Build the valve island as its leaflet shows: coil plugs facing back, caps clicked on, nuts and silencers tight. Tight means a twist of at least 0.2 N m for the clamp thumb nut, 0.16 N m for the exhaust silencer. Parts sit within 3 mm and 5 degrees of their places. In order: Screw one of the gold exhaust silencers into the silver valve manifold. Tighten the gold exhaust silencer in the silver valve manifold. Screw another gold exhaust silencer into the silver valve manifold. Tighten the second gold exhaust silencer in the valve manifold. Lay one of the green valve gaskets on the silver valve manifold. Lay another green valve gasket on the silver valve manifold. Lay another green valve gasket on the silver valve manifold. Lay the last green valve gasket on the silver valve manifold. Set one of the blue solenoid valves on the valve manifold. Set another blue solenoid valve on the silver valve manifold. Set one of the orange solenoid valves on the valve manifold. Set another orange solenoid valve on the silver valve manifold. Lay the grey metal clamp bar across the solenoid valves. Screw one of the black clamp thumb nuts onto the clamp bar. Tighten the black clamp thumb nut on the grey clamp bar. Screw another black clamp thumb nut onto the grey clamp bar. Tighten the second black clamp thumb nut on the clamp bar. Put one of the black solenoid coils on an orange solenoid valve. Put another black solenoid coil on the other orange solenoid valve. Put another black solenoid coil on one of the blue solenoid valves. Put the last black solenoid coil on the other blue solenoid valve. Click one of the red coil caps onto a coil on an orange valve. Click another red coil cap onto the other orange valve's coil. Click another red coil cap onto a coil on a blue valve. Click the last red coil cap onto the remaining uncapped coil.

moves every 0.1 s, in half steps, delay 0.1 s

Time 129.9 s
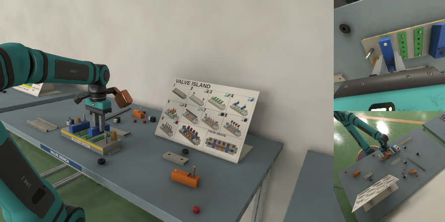C518 R427597482500600500420500559025

hold
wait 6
R500500500
R502502500
R502504500
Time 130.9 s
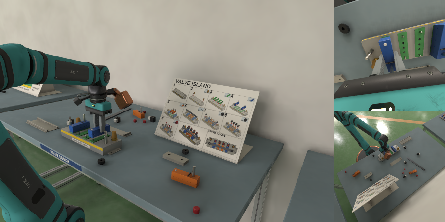C518 R427598482500600500420500559025

R502508500
R500510500
R500512498
R498512498
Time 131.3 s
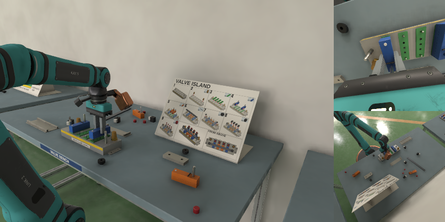C518 R428599482500600500420500559025

R500512498
R500512500
R500510500
R498508500
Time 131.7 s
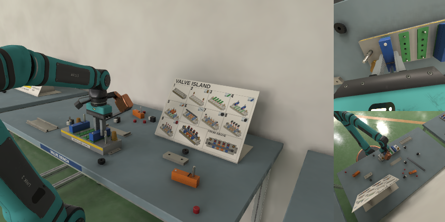C518 R428602482500600500420500559025

hold
hold
R500498498500502500510
R500496498500502500508
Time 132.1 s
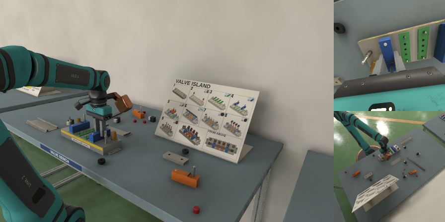C518 R428602482500600500420500560033

R500486498
R498468500500500500500
R500438498
R503414496500502500500
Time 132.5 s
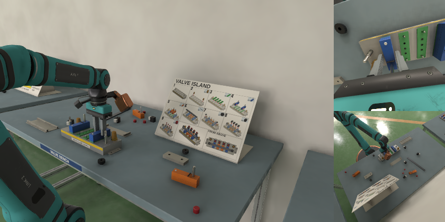C518 R428598482500600500420500560033

R517414487500510500500
R535430474500518500500
R561458456500532500500
R582478440500546500500
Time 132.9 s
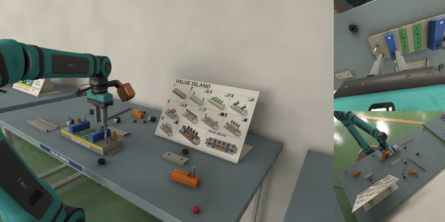C518 R432586479500600500425500566033

R594492430500554500500
R601496427498558500500
R601500427498558498500
R603500427498558498500
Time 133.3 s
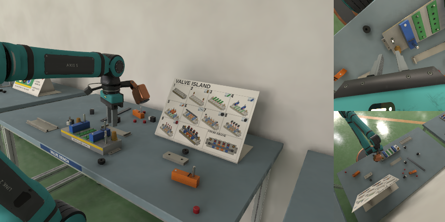C518 R447585468499600501449499586033

R603500427498558498500
R603500425498558498500
R605500424496558497500
R608502422496558497507
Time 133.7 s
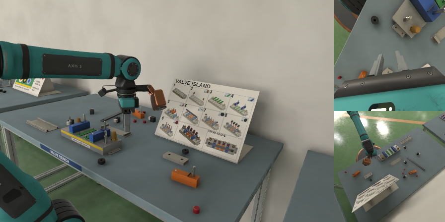C518 R463585456499600501479499598033

R614500419496558497500
R619500414498558498500
R624500411498558500500
R627500407498556500500
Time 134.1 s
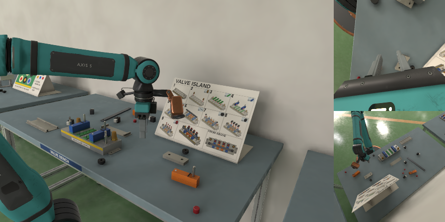C518 R481585443499600501511499599040

R629500408498552500500
R626500409496548497500
R620502412496544497500
R606502420496536497500
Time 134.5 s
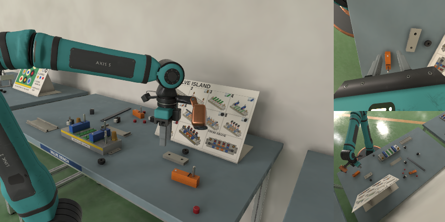C518 R501585429499600501538499593040

R587500437498528500500
R562506452498520500500
R538518472
R517534485
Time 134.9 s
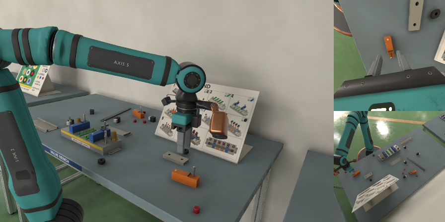C518 R513586420499600500550500587040

R505548493
R501550496
R498540498
R498526500
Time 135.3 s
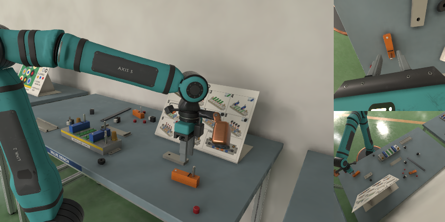C518 R514594420500600500550500587040

hold
hold
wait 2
R498508498
R498522498
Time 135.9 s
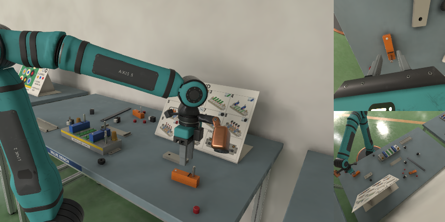C518 R514596420500600500550500587040

R498544498
R500564500
R500572500
R498568500
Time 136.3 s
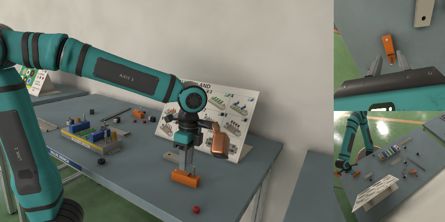C518 R514603420500600500550500587040

R498548500
R498530498
hold
hold
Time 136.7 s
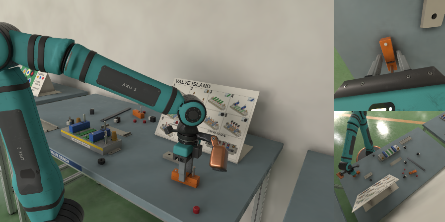C518 R514611420500600500550500587040

R498500500
R498498500500500500473
hold
hold
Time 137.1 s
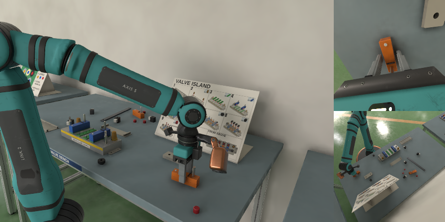C518 R514612420500600500550500587025

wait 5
R496496499
hold
hold
R498484500
R496468499
R487434506500498498500
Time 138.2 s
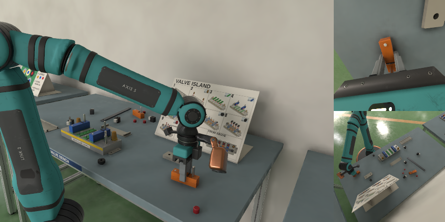C518 R514611420500600500550500587025

R473402515500494498500
R445376537500486500500
R417366556500478500500
R391376576500468500500
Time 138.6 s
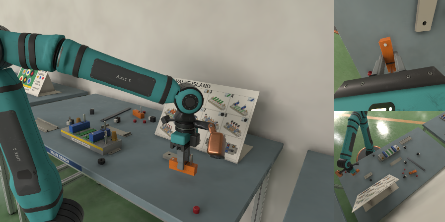C518 R509596423500600500546500589025

R374392587502462500500
R363426593502456502500
R363456595502452502500
R367480592502448502500
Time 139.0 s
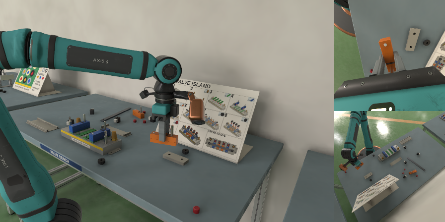C518 R490580437501600499527501596025

R375492585502448502500
R382498580502448502500
R386498577502448502500
R391500576504446503500
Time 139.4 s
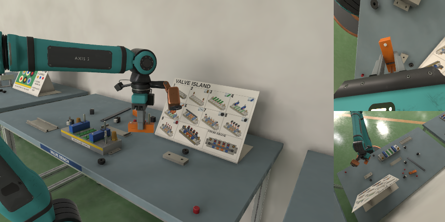C518 R470578451501600499499501600025

R393500574504446503500
R395500572502446502500
R396500570502446502500
R397500573502446502500
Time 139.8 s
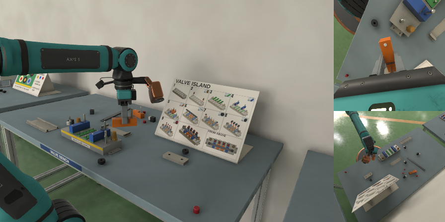C518 R453578463501600499470501595025

R397500573502446502500
R397500573502446502500
R395500574502446502500
R395500574502448502500
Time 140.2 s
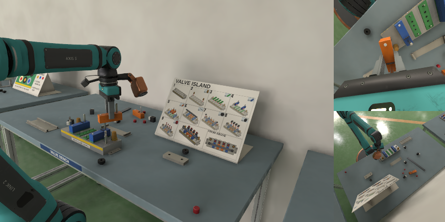C518 R437578475501600500443501582025

R398500571500452502500
R409504563500458502500
R430522548500470502500
R453542532502480502500
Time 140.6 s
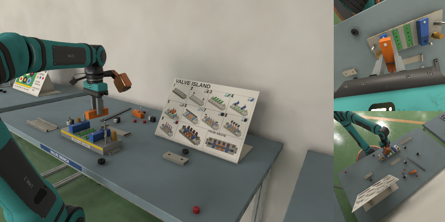C518 R422579486501600500424501565025

R475568516
R489582506
R496582501
R498568500
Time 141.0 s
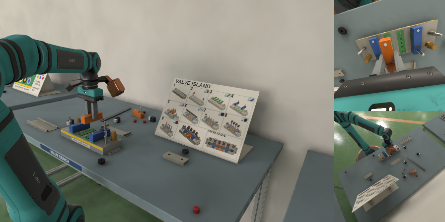C518 R418589489500600500420500560025

R498546500
R500526500
hold
hold
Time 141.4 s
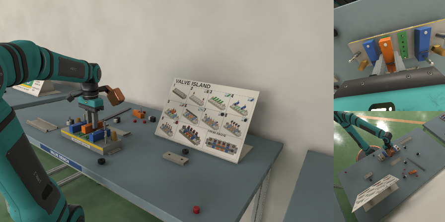C518 R418597489500600500420500560025

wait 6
R500498498
R500500498
R500504498
R500508500
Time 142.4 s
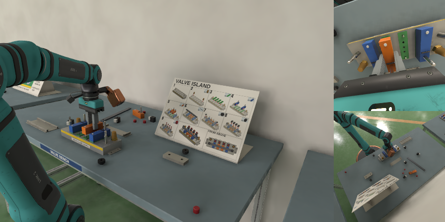C518 R418598489500600500420500560025

R500510500
R500512500
R500512498
R498514498
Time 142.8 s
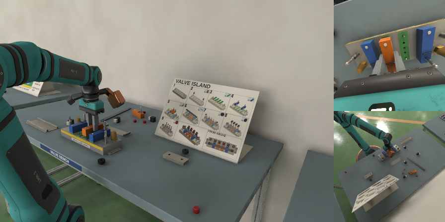C518 R418600489500600500420500560025

R498514498
R500514500500500500500
R500508500
R500504500
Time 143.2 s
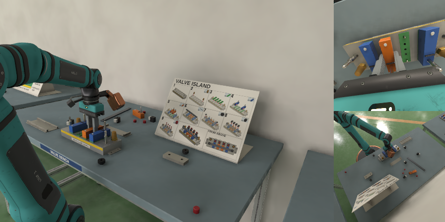C518 R418602489500600500420500560025

hold
hold
R500500498500500500510
R500496498500500500508
R500486498
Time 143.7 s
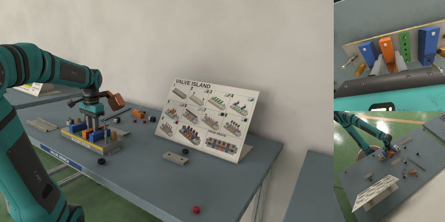C518 R418602489500600500420500560035

R498468500
R498438500
R500414502
R504410509502496500500
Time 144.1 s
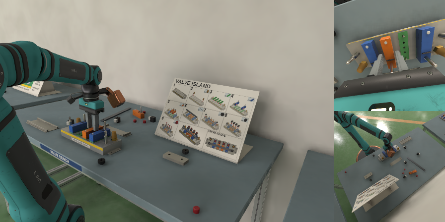C518 R418595489500600500420500560033

R512426523502492498500
R525454553502480498500
R541476587503468496500
R555490620505456497500
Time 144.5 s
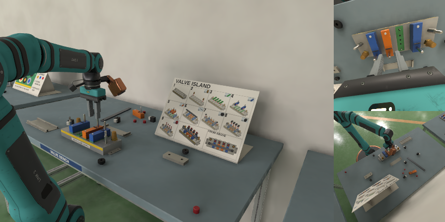C518 R421585496501600501415500552033

R564498640507448497500
R568498649509442498500
R570500653509438498507
R571498655511436498500
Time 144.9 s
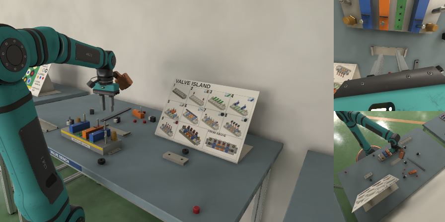C518 R432585519501600505403500525039

R571498655511436498500
R571498655510434500500
R570498653510434500500
R570500653510434502500
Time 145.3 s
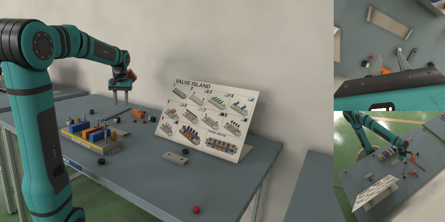C518 R443585544499600509401500488040

R568498653510434502500
R565498646510436502500
R559498635509440504500
R549498609508452503500
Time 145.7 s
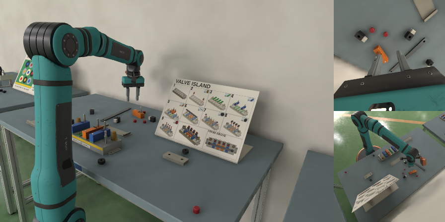C518 R454585567493599513411500454040

R538502580506464503500
R522514549504478501500
R511528526504488501500
R504542511502494500500
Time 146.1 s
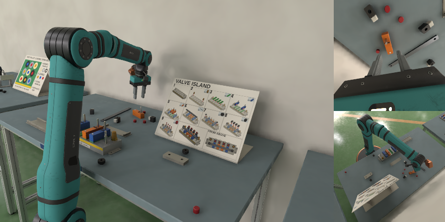C518 R459587578490599514420500440040

R502550502
R500542498
R500528498
R498514498
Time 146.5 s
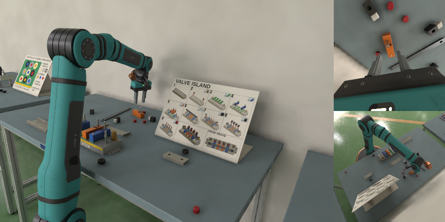C518 R459594579489599513421500439040

hold
R500500498
hold
hold
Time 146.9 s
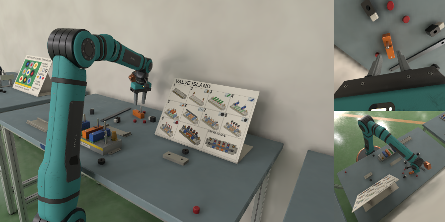C518 R459595579489598514421500439040

hold
R498508498
R498520498
R498544498
R500562498
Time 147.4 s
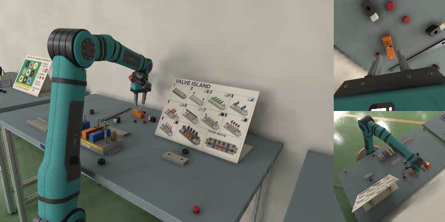C518 R459597579489598514421500439040

R500572498
R500566498
R500550498
R500530498
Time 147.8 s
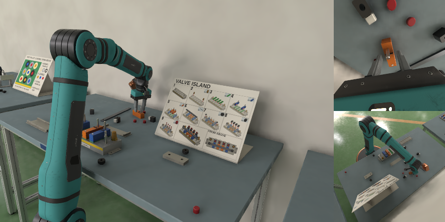C518 R459608579489598514421500439040

hold
hold
hold
R498498498500500500473
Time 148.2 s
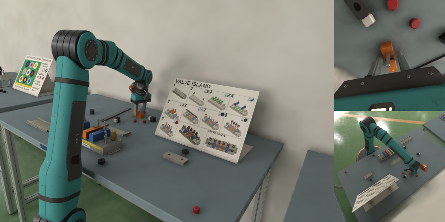C518 R459611579489598514421500439040

hold
hold
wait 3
R498486498
R497468493500496500500
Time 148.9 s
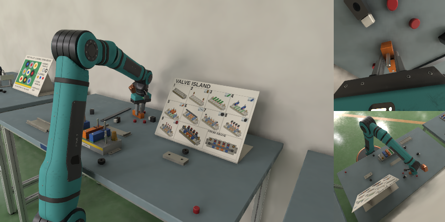C518 R459611579489598514421500439025

R486432477500486500500
R474400455502474500500
R453374422502454500500
R436366395500438500500
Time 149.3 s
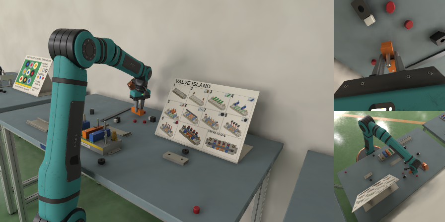C518 R457601575488598513426500433025

R423374376500424500500
R415394364498418500500
R414426358498412502500
R413456356498410502500
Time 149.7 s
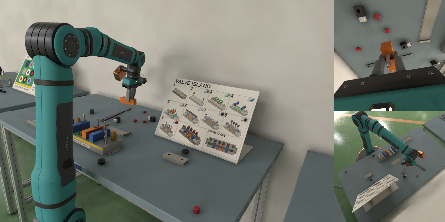C518 R444582556485599508459501409025

R414480356498410502500
R414492356498408502500
R415496354498408500500
R415498354498406500500
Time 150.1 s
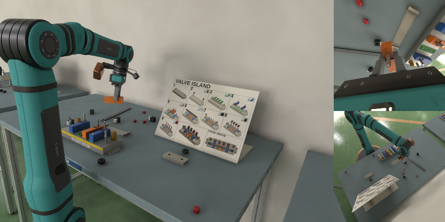C518 R431578533483599499508501400025

R416498357498406502500
R420498361498406502500
R429498375498414502500
R438502393498426502500
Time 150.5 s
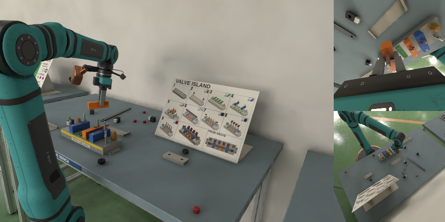C518 R417578511486599491557500418025

R457518423498446500500
R473540450498464500500
R485564473498480500500
R492580486
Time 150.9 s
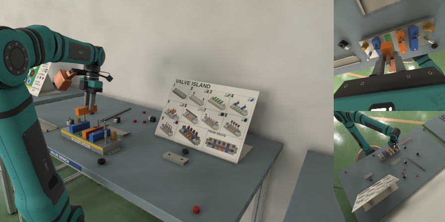C518 R410582499490599487579500438025

R497580493
R498570498
R498548498
R498526498
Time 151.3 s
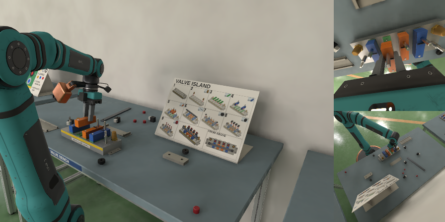C518 R410595498490598486580499440025

hold
R500502498
hold
hold
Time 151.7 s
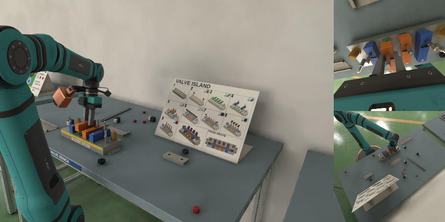C518 R410597498490599486580500440025

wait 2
R500500500
R498502500
R498506500
R498510498
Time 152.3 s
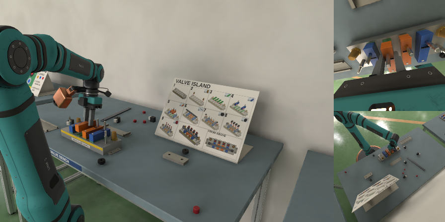C518 R410598498490598486580500440025

R500512498
R500512498
R500512498
R500512498
